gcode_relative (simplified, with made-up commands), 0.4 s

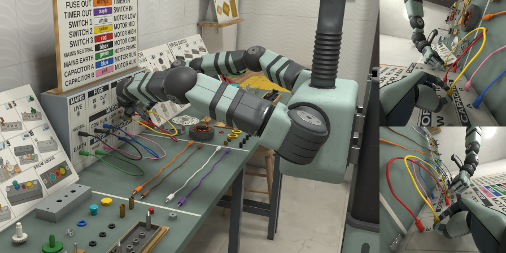R 676 -224 96, 46 20 -86, 3 97 25, 0, tips 13 31 104, 13 50 105, 5 38 52, -8 36 47. L 677 -78 111, 51 -20 -84, -4 97 -25, 0, tips 14 -31 104, 21 -49 105, 6 -37 53, -8 -36 47. Base. Camera -44 1185 566, 34 -88 -32, -93 -37 3

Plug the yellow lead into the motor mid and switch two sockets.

T1 G91 G1 X0.0 Y0.0 Z0.0 A0.0 B0.0 C0.0 S0.0
T2 M100 (thumb) 1.4 -0.1 -0.5
